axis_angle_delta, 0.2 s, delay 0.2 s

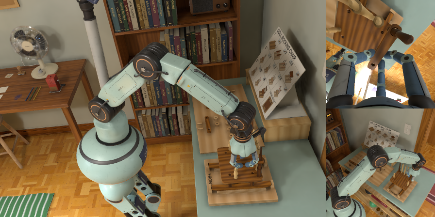R 526 -251 223, 5 8 -100, 1 -100 -8, 20, tips 0 -23 147, 12 10 145, -12 10 144. Base. Camera 379 -1042 1165, -11 77 -63, 99 2 -15

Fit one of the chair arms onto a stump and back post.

position: 0.0 0.0 -3.0; rotation: -0.38 -0.88 -0.28 0.1; gripper: 0.5; thumb: 0.0 0.8 -0.3; index: -0.2 -0.4 -0.2; middle: 0.2 -0.4 -0.2
